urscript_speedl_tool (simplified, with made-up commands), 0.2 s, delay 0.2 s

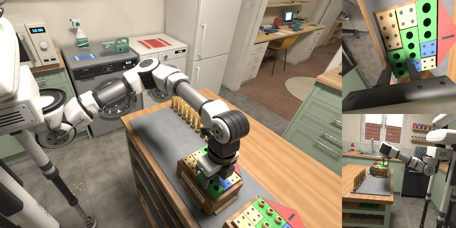R 139 485 282, 0 100 0, 84 0 54, 39. Base. Camera 606, 2 63 78, 100 -4 0

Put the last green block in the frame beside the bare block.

speedl(in_tool([0.001, 0.000, 0.005, 0.00, 0.00, 0.00]), a=5)
rq_move(130)
set_base([0.000, 0.000, 0.00])
